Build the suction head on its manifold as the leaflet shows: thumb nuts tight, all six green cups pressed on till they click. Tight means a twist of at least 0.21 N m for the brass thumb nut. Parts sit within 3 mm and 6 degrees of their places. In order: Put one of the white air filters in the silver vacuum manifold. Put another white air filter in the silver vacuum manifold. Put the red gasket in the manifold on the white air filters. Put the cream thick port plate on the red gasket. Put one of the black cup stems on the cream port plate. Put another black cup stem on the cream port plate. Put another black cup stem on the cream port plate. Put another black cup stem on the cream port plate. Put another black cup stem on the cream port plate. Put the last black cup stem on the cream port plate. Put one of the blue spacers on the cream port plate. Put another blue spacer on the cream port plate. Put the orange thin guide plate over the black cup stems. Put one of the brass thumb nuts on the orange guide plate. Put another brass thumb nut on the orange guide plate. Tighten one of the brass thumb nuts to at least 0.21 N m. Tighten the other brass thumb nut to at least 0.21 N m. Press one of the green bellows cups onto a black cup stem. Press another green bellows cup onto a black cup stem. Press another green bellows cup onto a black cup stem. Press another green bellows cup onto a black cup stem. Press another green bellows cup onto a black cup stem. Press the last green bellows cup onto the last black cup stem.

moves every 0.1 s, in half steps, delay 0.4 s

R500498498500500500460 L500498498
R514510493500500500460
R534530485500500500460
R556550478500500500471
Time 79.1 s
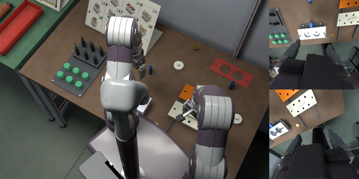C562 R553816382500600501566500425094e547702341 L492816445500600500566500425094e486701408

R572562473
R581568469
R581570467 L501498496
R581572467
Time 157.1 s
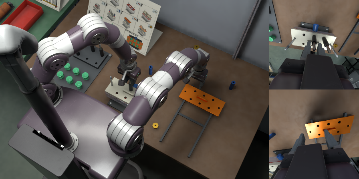C562 R565869454500600500585500448070e533763415 L487847447501600500585499447025e458729433

L432498558
L425514567
L421520568502500502500
L421520568
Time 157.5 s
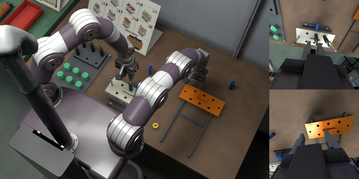C562 R565869454500600501585500448070e533763415 L483838450501600500585499447025e453722432

L421520568
L421520568
L421520568
L421520568
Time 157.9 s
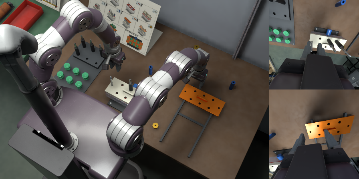C562 R565869454500600500585500448070e533763415 L468841464501600500585499447025e445721442

L421520568
L423520569
L424522567
L424520567
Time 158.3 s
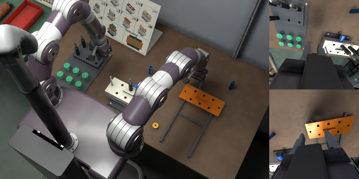C562 R565869454500600500585500448070e533763415 L450846481501600500585499447025e434726456

L423520569
L423520569
L426520565
L432518558
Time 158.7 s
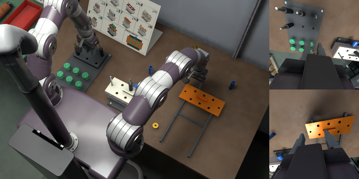C562 R565869454500600500585500448070e533763415 L436850494501600500585499447025e426730463

L447514545
L462508532
L480504516
L493500503500500500500
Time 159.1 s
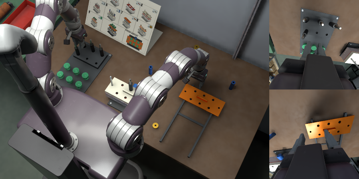C562 R565869454500600500585500448070e533763415 L420854508501600500585499447025e415737471

hold
hold
hold
L500498498
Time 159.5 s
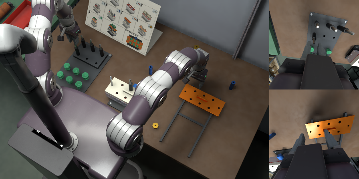C562 R565869454500600500585500448070e533763415 L413856514500600500585500447025e409741475

hold
L502498498
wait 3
L500504498
L500514498
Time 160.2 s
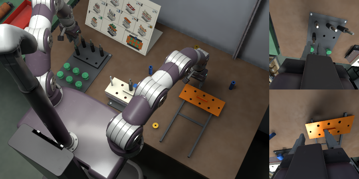C562 R565869454500600500585500448070e533763415 L414856514500600500585500447025e409741475

L498532498
L498544498
L498542498
L500530498
L501514496
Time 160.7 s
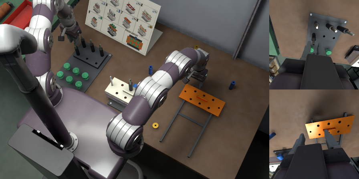C562 R565869454500600500585500448070e533763415 L414857514500600500585500447025e410743475

hold
hold
hold
L498498500500500500475
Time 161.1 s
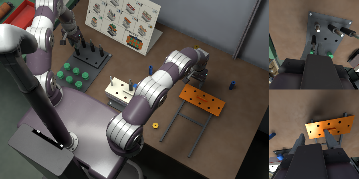C562 R565869454500600500585500448070e533763415 L414867514500600500585499447025e410750478

hold
hold
L501498496
hold
